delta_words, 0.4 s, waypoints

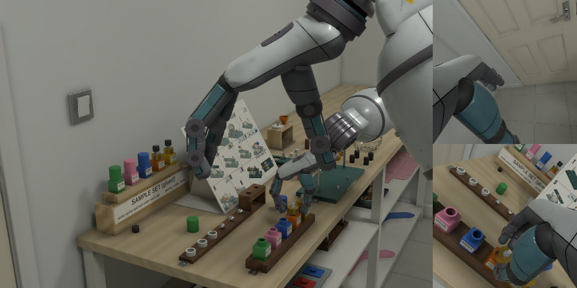R 199 647 1389, 1 100 2, -94 0 35, 37, tips 21 29 154, 33 87 154, 9 87 155. L 50 214 596, 0 100 0, 100 0 -3, 119, tips 21 14 152, 30 -130 154, 6 -130 154. Base. Camera 733, -1 31 95, 100 3 0

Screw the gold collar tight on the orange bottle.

R left 1 up 1 tipnear 1 ccw 36 close 1t500500500i500500500m500500500 L left 1 down 1 tipaway 0 B500500500
